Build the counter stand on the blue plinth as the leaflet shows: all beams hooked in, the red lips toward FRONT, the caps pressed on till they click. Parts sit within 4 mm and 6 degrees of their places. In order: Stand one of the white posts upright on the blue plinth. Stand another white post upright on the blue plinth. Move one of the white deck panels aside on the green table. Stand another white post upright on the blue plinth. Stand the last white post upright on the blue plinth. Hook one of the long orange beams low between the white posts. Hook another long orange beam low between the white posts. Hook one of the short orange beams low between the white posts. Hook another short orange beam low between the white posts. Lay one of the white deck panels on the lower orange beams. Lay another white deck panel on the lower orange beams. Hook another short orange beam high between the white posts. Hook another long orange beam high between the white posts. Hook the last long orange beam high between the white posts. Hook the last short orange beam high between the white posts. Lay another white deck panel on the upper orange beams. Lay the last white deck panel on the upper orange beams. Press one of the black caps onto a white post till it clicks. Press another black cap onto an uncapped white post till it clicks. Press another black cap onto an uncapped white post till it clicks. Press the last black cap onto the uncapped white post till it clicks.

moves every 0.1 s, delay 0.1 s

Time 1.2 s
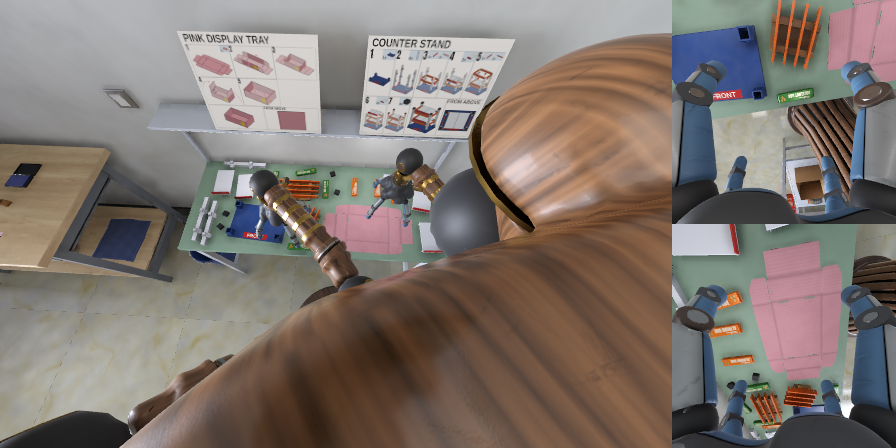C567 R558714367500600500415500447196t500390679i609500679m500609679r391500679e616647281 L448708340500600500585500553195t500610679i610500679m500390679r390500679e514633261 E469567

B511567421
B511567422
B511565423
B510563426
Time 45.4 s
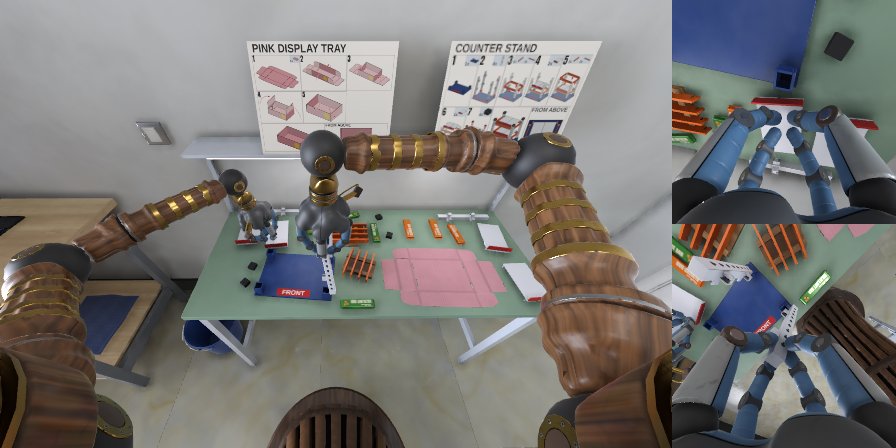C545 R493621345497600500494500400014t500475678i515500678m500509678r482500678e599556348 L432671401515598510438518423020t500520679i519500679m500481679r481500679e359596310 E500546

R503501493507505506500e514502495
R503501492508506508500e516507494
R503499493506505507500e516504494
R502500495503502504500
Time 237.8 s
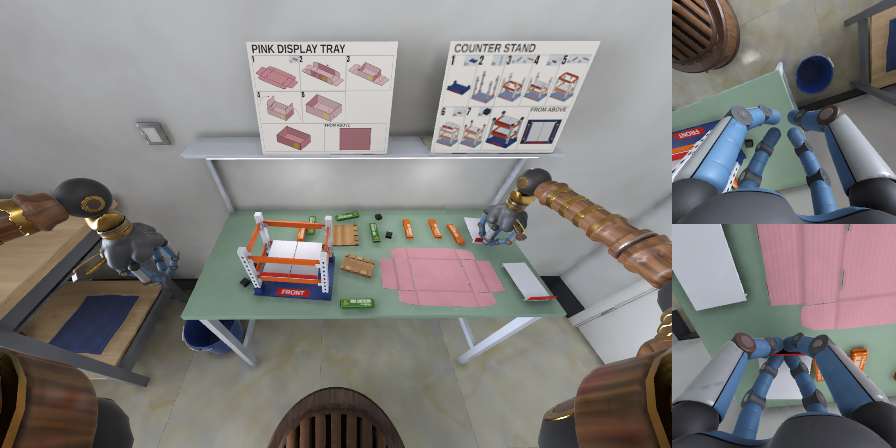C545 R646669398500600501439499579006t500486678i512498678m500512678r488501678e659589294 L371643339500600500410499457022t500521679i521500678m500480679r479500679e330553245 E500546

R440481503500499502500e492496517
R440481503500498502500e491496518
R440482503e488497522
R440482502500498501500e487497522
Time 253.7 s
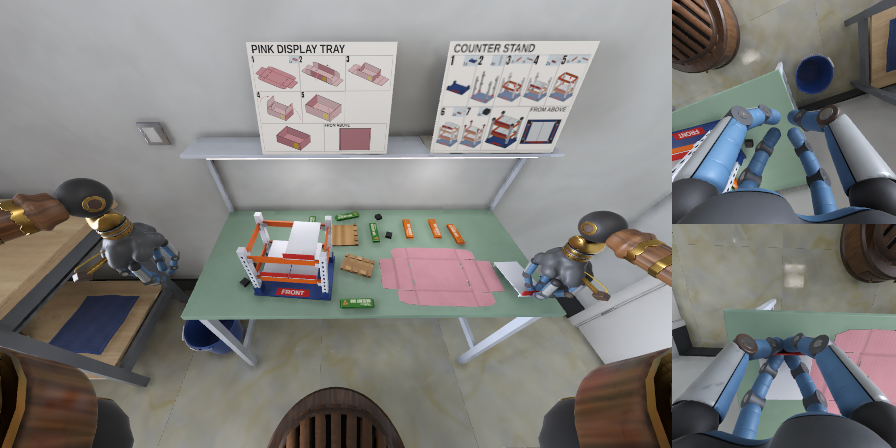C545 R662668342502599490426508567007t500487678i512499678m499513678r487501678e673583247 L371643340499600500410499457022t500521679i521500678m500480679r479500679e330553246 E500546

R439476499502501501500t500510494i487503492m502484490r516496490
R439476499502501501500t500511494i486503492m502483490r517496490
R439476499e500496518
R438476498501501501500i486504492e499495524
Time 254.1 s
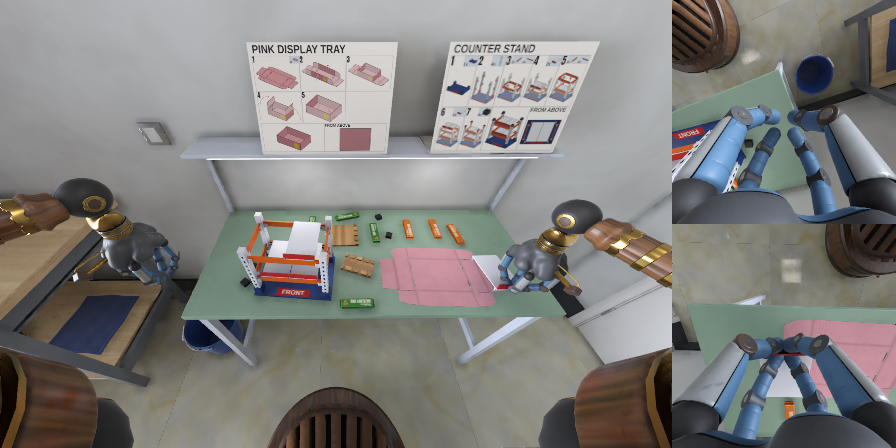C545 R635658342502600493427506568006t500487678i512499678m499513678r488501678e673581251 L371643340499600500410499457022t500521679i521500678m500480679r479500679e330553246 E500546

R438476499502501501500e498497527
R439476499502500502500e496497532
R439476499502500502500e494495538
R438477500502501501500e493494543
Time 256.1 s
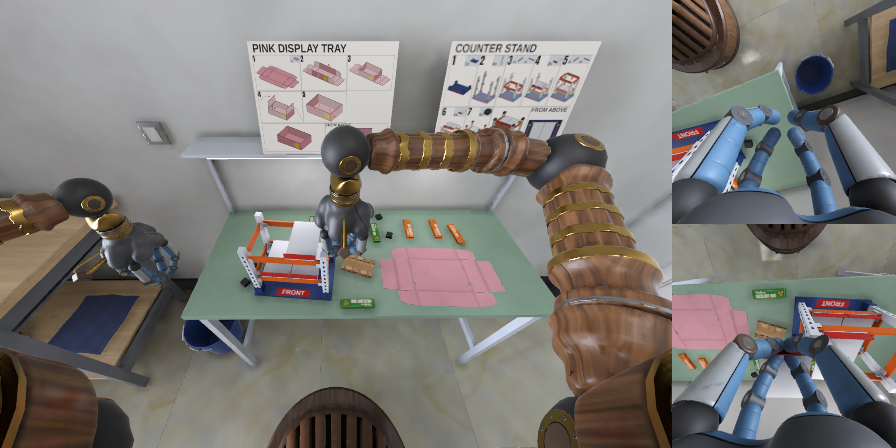C545 R499614343502600508431495572006t500487678i512500678m499512678r488501678e597554349 L371643339500600500410499457022t500521679i521500678m500480679r479500679e331552245 E500546

R437502506499501501500e437503517
R437506507498501502500t499510495i488507493e439506512
R439510506497501502500t499510495r517493489e442509508
R443512506497501502500t499510495e444509504
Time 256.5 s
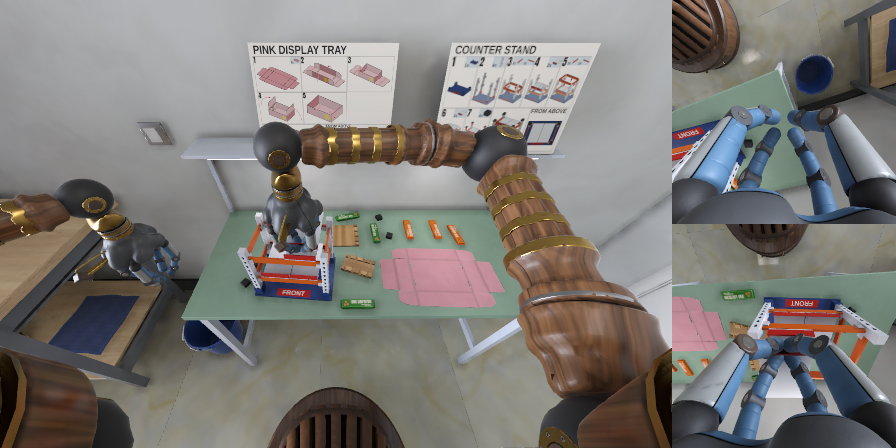C545 R470616346502600504433498574006t500487678i512500678m499513678r488501678e569555355 L371643339500600500410499457022t500521679i521500678m500480679r479500679e331552245 E500546

R453511506498501502500t499510494
R465508505499501502500t499510494
R483504502500500501500t499510494
R497502500t499510494m503482489
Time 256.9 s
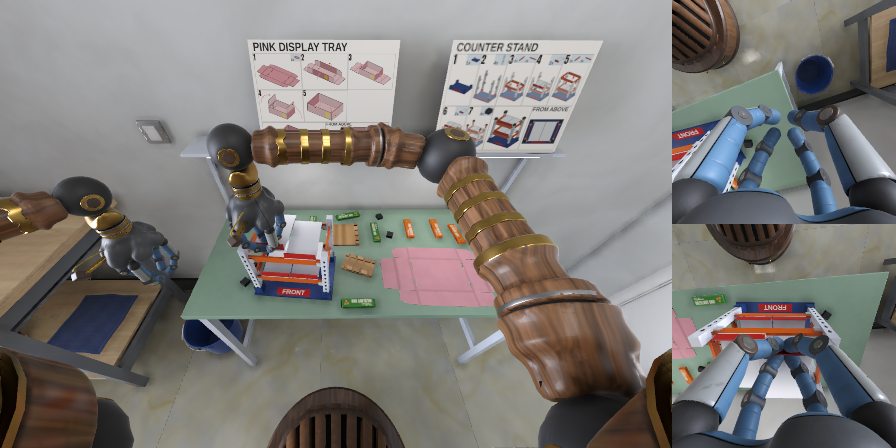C545 R451620348501600499434501575006t500487678i512500678m499513678r488501678e554557354 L372642339500600500410499457022t500521679i521500678m500480679r479500679e332552245 E500546

Rt499510495
Rt498510495
Rt498510494
Rt498510494i488508493
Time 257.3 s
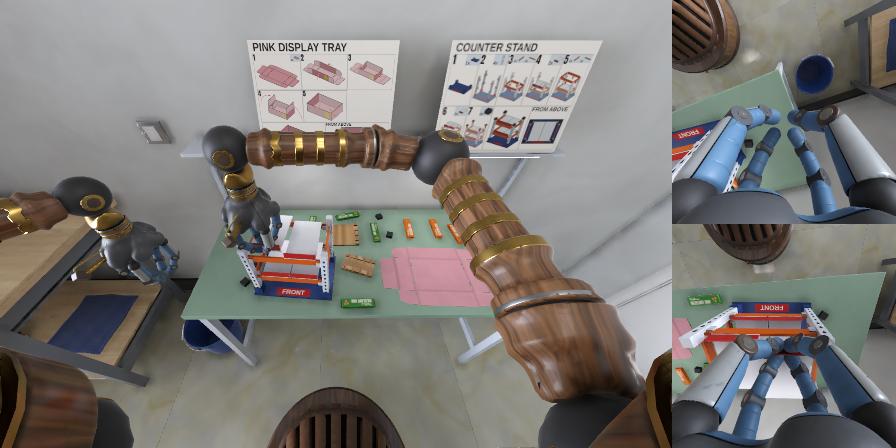C545 R451620348501600500433501575006t500487679i512500678m499512678r488501678e554557355 L372642339500600500410499457022t500521679i521500678m500480679r479500679e331552245 E500546

Rt498510494
R502499499t498510494
R503499499t498510494
Rt498510494
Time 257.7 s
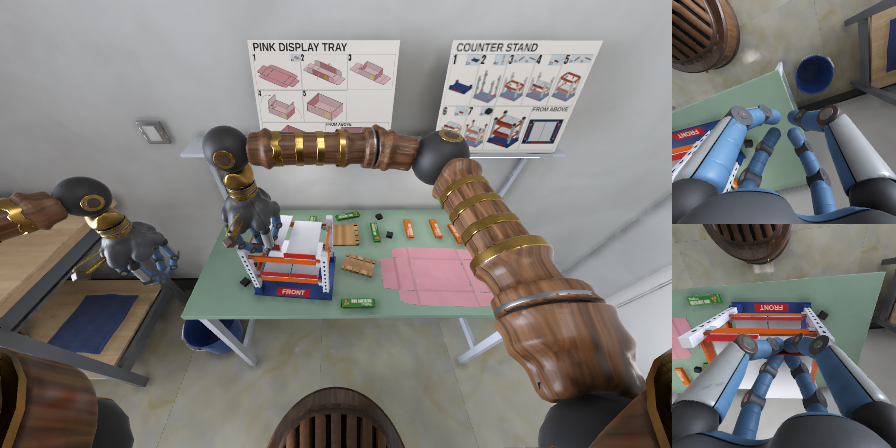C545 R451620348501600500433501575006t500487678i512500678m499513678r488501678e555558355 L372642339500600500410500457022t500521679i521500678m500480679r479500679e331552245 E500546

Rt498510494r518492488
Rt498510494m504482489
R500502499t498510494
R499506499500500499500t498510494
R500509500t498510494
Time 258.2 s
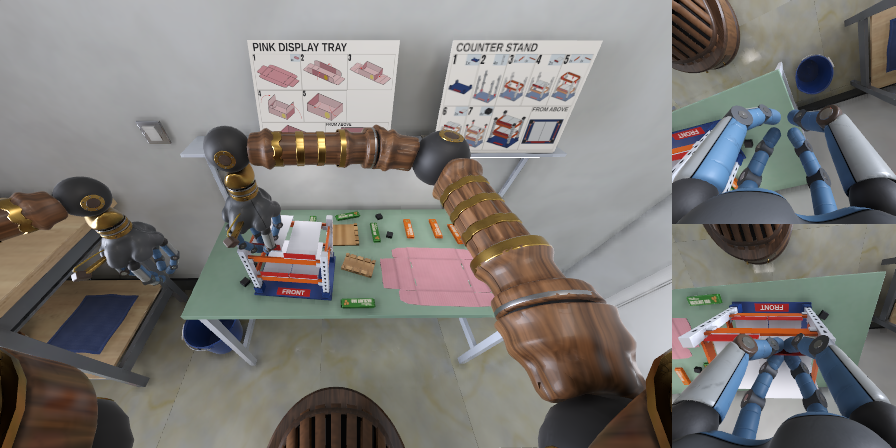C545 R451621348501600500433501575006t500487678i512500678m499512678r488500678e554558355 L372642339500600500410500457022t500521679i521500678m500480679r479500679e331552245 E500546

R501510500t498510494
R502509500t498510494
R502506501t498510494
R502504501t498510494
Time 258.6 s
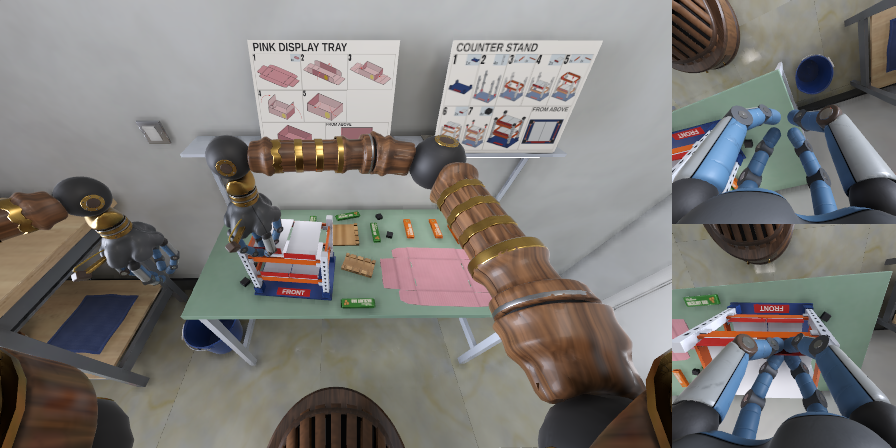C545 R451626348502600500433501575006t500487678i512500678m499512678r488500678e554561355 L372642339500600500410500457022t500521679i521500678m500480679r479500679e331552245 E500546

R501504500t498508495i490507494m504485490r515492490
R501504499t498506497i493506496m504487492r512494492
R501505498t498506497
R502506498t498507496e498501500
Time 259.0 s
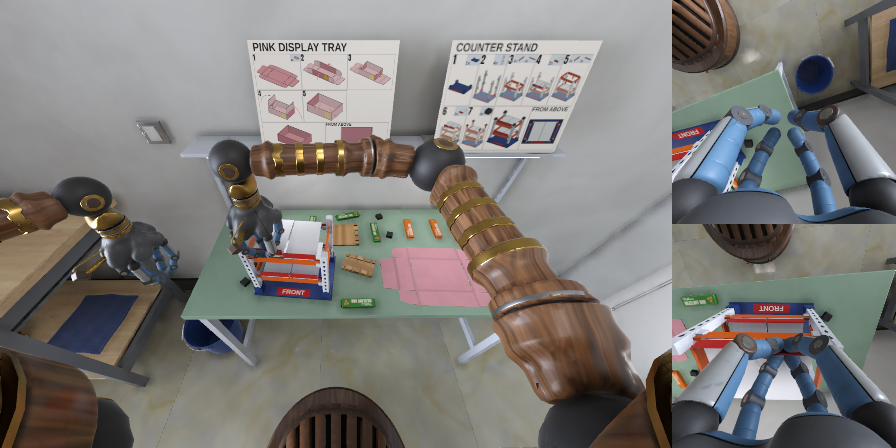C545 R451628349502600500433501575007t500487678i512499678m499512678r488500678e554562355 L372642339500600500410500457022t500521679i521500678m500480679r479500679e331552245 E500546

R502507498t498507496
R502505498t498507496
Rt498507497i492506496
Rt498508496i491507495m504486492r514494492
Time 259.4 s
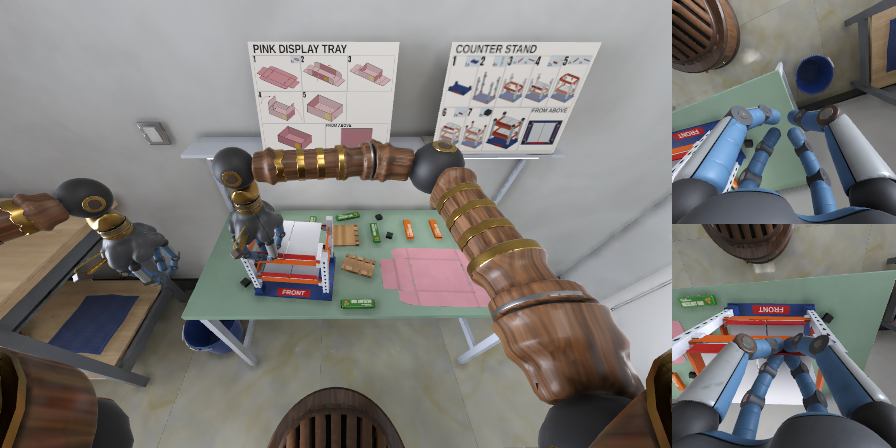C545 R451631349502600500433501575006t500487678i512499678m499512677r488500677e554563355 L372643339500600500410500457022t500521679i521500678m500480679r479500679e331552246 E500546

Rt498509495i489507494m504484490r516494490
Rt498510494i487507493m504482489r518494489
R501502499499500500500t499505497i494503497m502491495r509497495
Rt500500501i501500500m500500501r500500501
Rt500499500m500501500r499500500
Rt500498500i502501500m500502500r498500500
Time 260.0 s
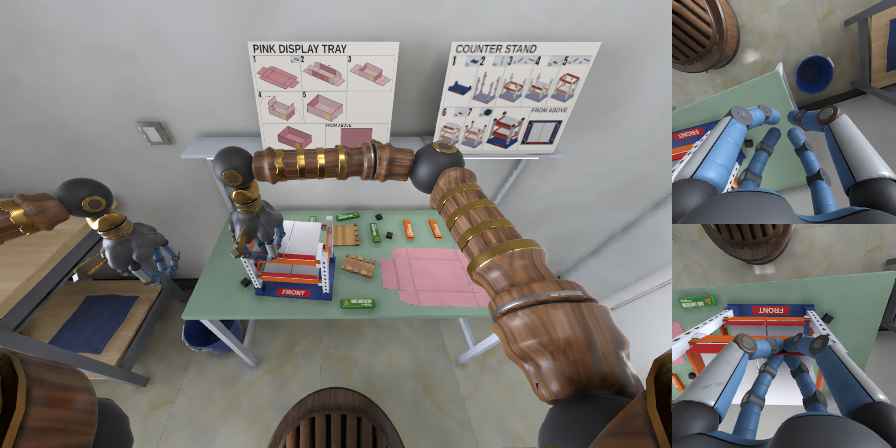C545 R451630349501600499433502575008t500486679i513499678m499513678r487501678e554564355 L372643339500600500410500457022t500521679i521500678m500480679r479500679e331552246 E500546

Rt500498499i502501500m501502499r498499499
Rt500497500i503501500m501503500r497499500
R501501498t500495500i506501500m501507501r494499501
Rt500495500i507501501m501509502r492499502
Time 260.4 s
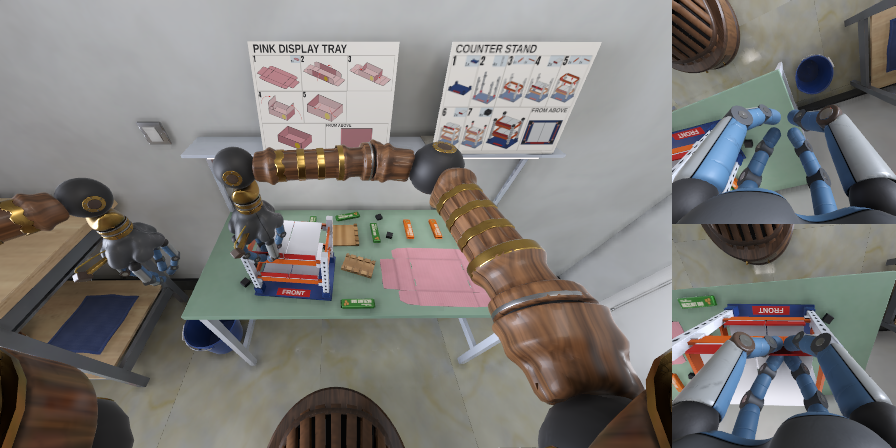C545 R451631349502600499433502575012t500483678i516499678m499514676r486501677e554564355 L372643339500600500410500457022t500521679i521500678m500480679r479500679e331552245 E500546

Rt500497500i504501501m502510503r491499502
Rm502509503r491499503
R502493499t500494500i506500500m501515503r485499502
R502481499t500490500i510500500m501520503r480499502
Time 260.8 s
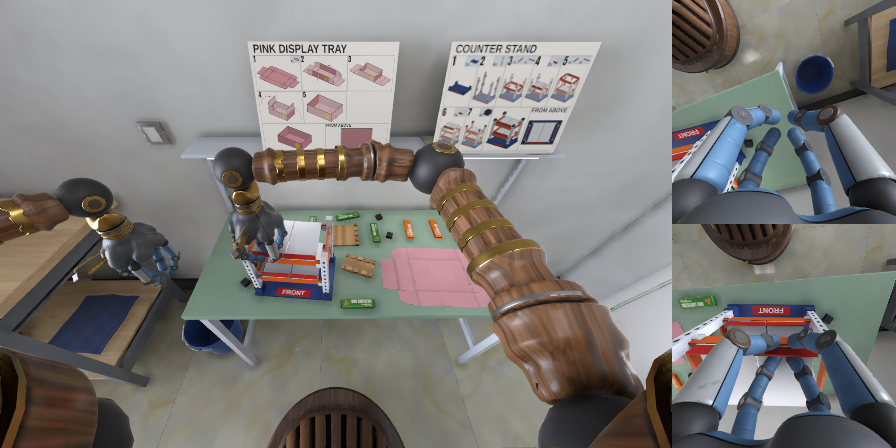C545 R451631348502600499433502575023t500479679i521500679m500521678r479500678e555563355 L372643339500600500410500457022t500521679i521500678m500480679r479500679e331552245 E500546

R513475503501499500500m500511501r489500501
R533479509503497501500m500502499r498500500e530486500
R550487513504495502500m499496499r504501499e550491499
R560494516504494502500r504500499e561498496
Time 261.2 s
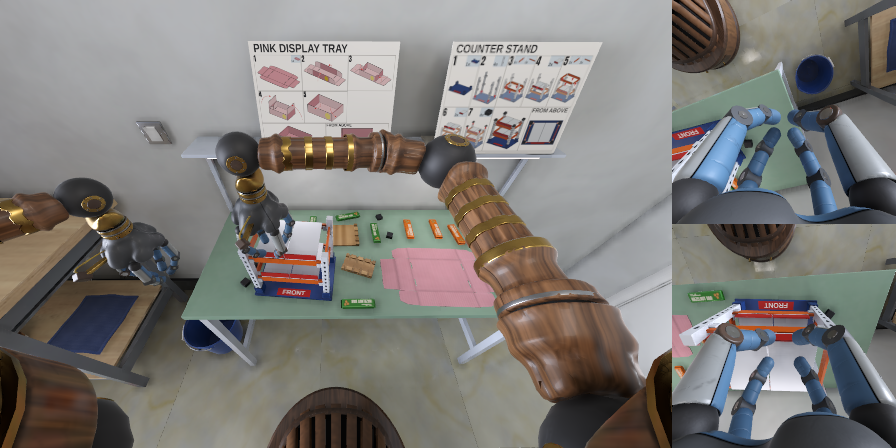C545 R461621352501600503431499572046t500469678i530500679m501534679r466500679e569558355 L372643339500600500410500457022t500521679i521500678m500480679r479500679e332552245 E500546

R562501518504494502500r502500500e564503492
R562506518504494502500e562507488
R561508518504494501500e562508484
R560510518504494501500e560509480
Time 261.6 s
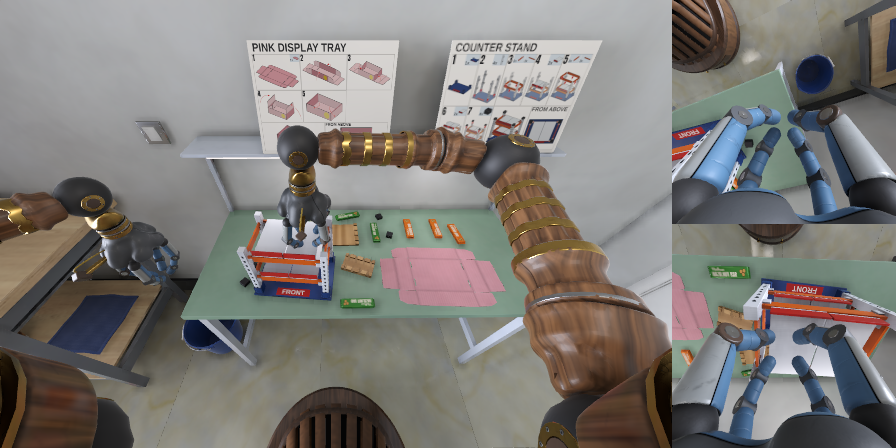C545 R487623360496600509425491565043t500469678i531500679m500531679r468500679e597560349 L371643339500600500410500457022t500521679i521500678m500480679r479500679e331552245 E500546

R559514520504494500500e554512478
R557518524505494500500e550514476
R553523527504494500500e545514476
R549527531504494499500e536515478 Le500503504
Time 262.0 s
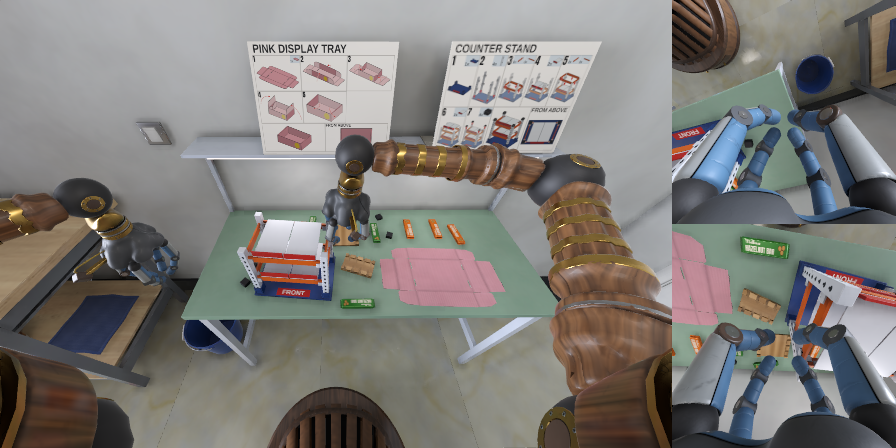C545 R512630371493599515419486557043t500469679i531500679m500531679r469500679e621566339 L371643339500600500410500457022t500521679i521500678m500480679r479500679e331553245 E500546

R544530534504494499500e529517480
R541532536504494499500e520517484
R539534537504495498500e515519487
R537534538504495498500e512516489
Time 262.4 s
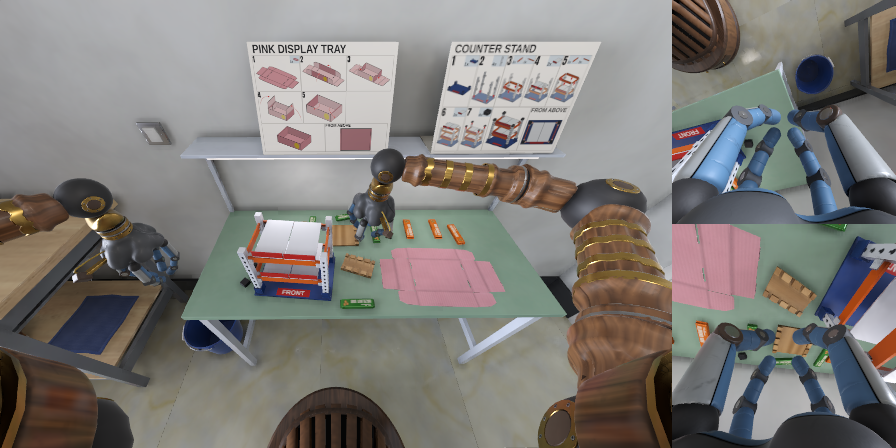C545 R530644387493598519414484548043t500469679i531500679m500531679r469500679e632574331 L371643339500600500410500457022t500521679i521500678m500480679r479500679e331553245 E500546

R536535538504494499500e507516492
R536536538504494498500e504517494
R534536538504494498500e501519496
R533535538504494499500e500517497
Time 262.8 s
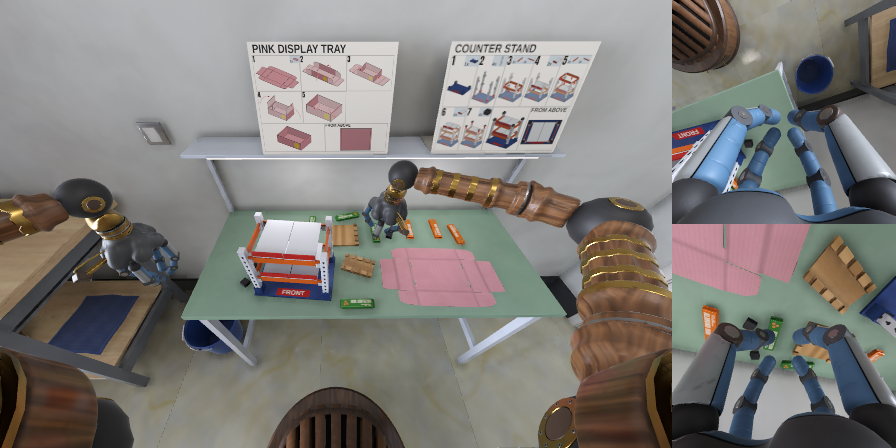C545 R546661405494597523409485539043t500469679i531500679m500531679r469500679e635581327 L371643339500600500410500457022t500521679i521500678m500480679r479500679e330553245 E500546

R530532533504495499500e498515499
R524525526504496498500
R515515517
R505505507
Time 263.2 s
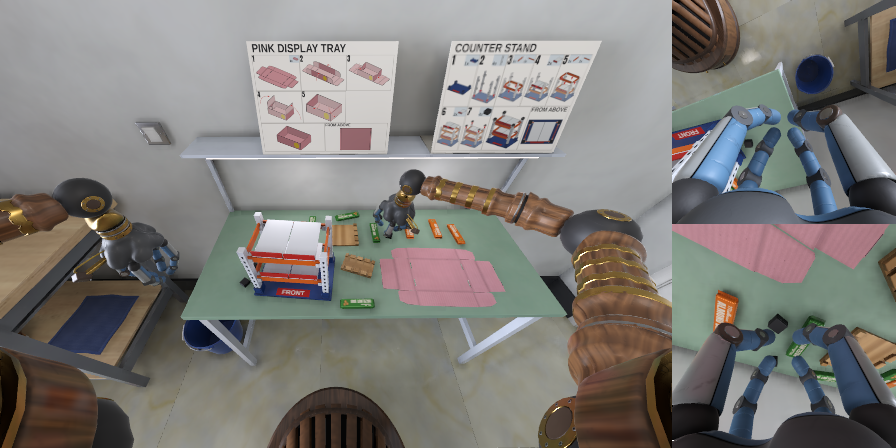C545 R558673418494596526406486531043t500469679i531500679m500531679r469500679e634586327 L371643339500600500410499457022t500521679i521500678m500480679r479500679e330553245 E500546

R501500501501500500500
hold
R500499499
hold
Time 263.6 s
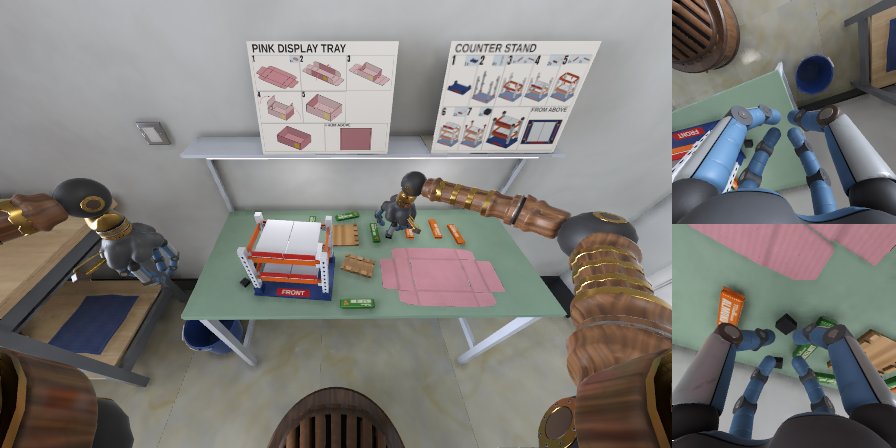C545 R558674420494596526406485531043t500469679i531500679m500531679r469500679e634586327 L371643339500600500410500457022t500521679i521500678m500480679r479500679e330553245 E500546

hold
R500499499
hold
hold
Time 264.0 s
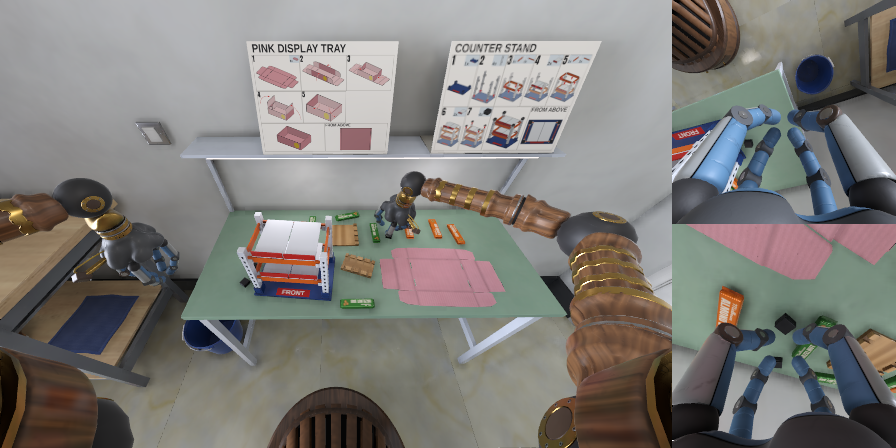C545 R558674419494596527406485531043t500469679i531500679m500531679r469500679e634586327 L371643339500600500410500457022t500521679i521500678m500480679r479500679e330553245 E500546

hold
R502504498494500497500
R503509497489500495500
R502510497488500494500
R502509496489500495500
